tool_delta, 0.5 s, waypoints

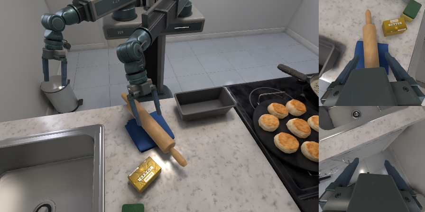R -452 509 573, -16 86 -48, -95 -1 31, 80. L -27 508 380, 26 86 -45, -79 -8 -61, 80. Camera 607, 2 76 65, 100 -2 0

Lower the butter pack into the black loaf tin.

R504500494500499500500 L550552530470493560500
